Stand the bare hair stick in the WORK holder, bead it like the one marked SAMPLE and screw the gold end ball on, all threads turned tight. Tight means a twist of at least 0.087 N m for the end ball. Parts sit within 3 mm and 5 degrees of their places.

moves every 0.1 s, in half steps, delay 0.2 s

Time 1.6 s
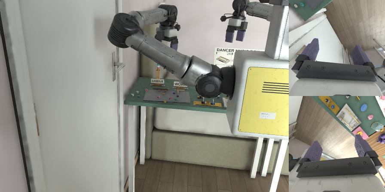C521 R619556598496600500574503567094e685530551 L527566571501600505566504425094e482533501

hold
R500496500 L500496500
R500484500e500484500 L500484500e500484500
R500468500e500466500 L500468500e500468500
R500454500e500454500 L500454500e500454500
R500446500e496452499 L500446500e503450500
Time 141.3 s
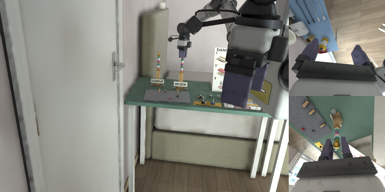C521 R563596672500600500528500596026e604511613 L544540354495600499556504583094e623506327

R500500500500390500500
R500500500500390500500
R500500500500388500500
R500502500500386500500e517516505
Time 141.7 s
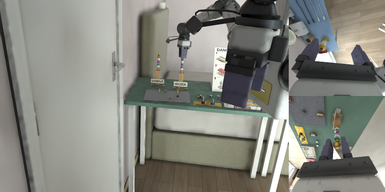C521 R563596672500600500462500592026e610515614 L544540354495600499556504583094e623506327

R500500500500388500500
R500500500499388501500
R500500500499388501500
R500500500500388500500
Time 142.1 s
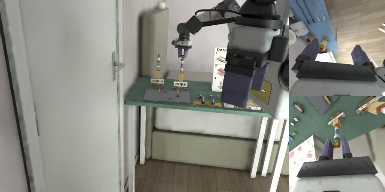C521 R563596672500600500407500536026e613519615 L544540354495600499556504583094e623506327

R500500500500388500500
R500500500500388500500
R500500500500388500500
R500500500501388501500
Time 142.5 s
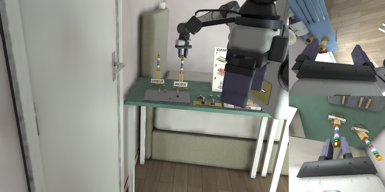C521 R563596672500600499409500457026e617523616 L544540354495600499556504583094e623506327

R500500500500388500500
R501500501500388500500
R500500500500388500500
R500500500500388500500
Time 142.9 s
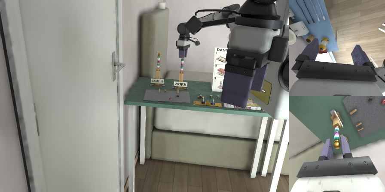C521 R563596672500600500477500403026e619526617 L544540354495600499556504583094e623506327

R500500500500386500500
R500500500500388500500
R500500500500388500500
R500502500500388500500
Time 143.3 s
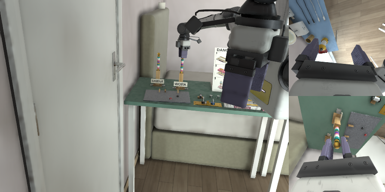C521 R564596672500600500546500411026e620529617 L544540354495600499556504583094e623506327

R500500500500386500500
R500500500500388500500
R500500500500388500500
R500500500500390500474
